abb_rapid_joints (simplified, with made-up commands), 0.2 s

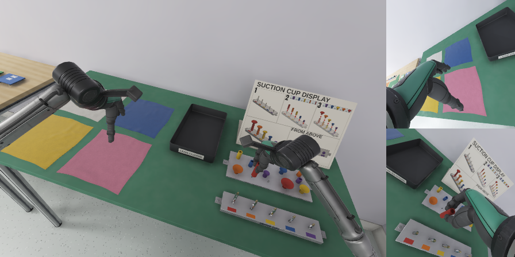R joints 51 45 -28 114 34 -101 50, 540 -257 157, 2 0 -100, 95 -32 2, 9, tips 15 33 124, 24 56 126, 7 58 126, -10 42 56, -22 42 51. L joints 90 43 -64 90 59 -84 42, 623 192 228, 0 0 -100, -100 -1 0, 96, tips 15 12 123, 21 -106 124, 4 -106 125, -13 -107 122, -28 -104 102. Torso joints 242. Base. Camera 191 21 619, 74 -11 -67, -4 -99 11
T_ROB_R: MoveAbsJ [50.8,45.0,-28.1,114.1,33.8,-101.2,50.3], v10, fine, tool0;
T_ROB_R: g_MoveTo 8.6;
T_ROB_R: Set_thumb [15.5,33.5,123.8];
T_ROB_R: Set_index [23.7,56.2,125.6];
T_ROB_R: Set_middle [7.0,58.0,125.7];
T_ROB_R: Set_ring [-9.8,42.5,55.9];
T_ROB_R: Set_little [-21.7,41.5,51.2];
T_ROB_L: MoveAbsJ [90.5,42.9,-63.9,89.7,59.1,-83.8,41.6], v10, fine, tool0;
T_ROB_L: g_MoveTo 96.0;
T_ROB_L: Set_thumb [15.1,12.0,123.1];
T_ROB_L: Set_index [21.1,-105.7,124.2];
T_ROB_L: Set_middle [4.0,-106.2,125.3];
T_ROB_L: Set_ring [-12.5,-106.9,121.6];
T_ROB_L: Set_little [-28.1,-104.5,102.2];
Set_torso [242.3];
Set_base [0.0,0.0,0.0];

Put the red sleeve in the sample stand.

T_ROB_R: MoveAbsJ [50.1,43.2,-29.6,119.9,32.8,-106.2,54.7], v200, fine, tool0;
T_ROB_R: g_MoveTo 0.0;
T_ROB_R: Set_thumb [17.4,53.8,116.1];
T_ROB_R: Set_index [21.7,46.1,121.5];
T_ROB_R: Set_middle [5.9,46.6,120.3];
T_ROB_R: Set_ring [-10.0,42.3,55.9];
T_ROB_R: Set_little [-21.1,40.8,51.4];
